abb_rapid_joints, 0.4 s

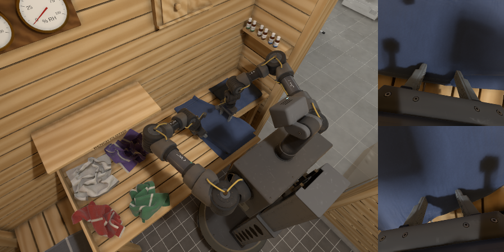R joints 96 29 -121 107 -59 -2 -105, 489 -215 29, 0 4 -100, 100 0 0, 63. L joints 87 14 -110 98 -45 -3 -98, 485 -13 30, 0 -42 -91, -100 0 0, 62. Torso joints 719. Base. Camera 3 487 1189, 41 -34 -85, -61 -80 2
T_ROB_R: MoveAbsJ [96.1,28.9,-120.8,106.5,-59.3,-2.0,-104.8], vmax, fine, tool0;
T_ROB_R: g_MoveTo 63.2;
T_ROB_L: MoveAbsJ [86.6,13.7,-110.0,98.0,-45.0,-2.7,-98.4], vmax, fine, tool0;
T_ROB_L: g_MoveTo 62.2;
Set_torso [719.3];
Set_base [0.0,0.0,0.0];

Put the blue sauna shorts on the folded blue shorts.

T_ROB_R: MoveAbsJ [94.3,28.5,-121.2,105.2,-58.2,-3.1,-105.7], vmax, fine, tool0;
T_ROB_L: MoveAbsJ [85.2,13.4,-110.6,96.5,-44.1,-3.2,-99.8], vmax, fine, tool0;
